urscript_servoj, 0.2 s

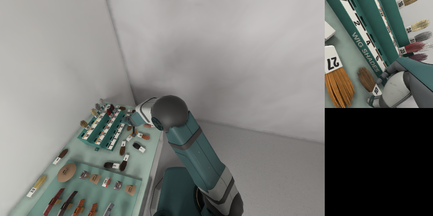R joints -59 40 105 -8 -34, 384 517 15, 38 -3 -92, 8 100 0, 18, tips 15 23 124, 15 69 125, 6 44 74. Torso joints 478. Base. Head 13 50. Camera 15 190 715, 63 15 -77, 23 -97 0
servoj([-1.0214, 0.7067, 1.8366, -0.1439, -0.5991])
rq_move(206)
set_thumb([0.015, 0.023, 0.124])
set_index([0.015, 0.069, 0.125])
set_middle([0.006, 0.044, 0.074])
set_torso([0.478])
set_base([0.000, 0.000, 0.0000])
set_head([0.2326, 0.8727])

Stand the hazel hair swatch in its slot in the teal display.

servoj([-1.0204, 0.7085, 1.8334, -0.1400, -0.6016])
rq_move(220)
set_thumb([0.015, 0.027, 0.124])
set_index([0.015, 0.066, 0.125])
set_base([0.000, 0.000, 0.0003])
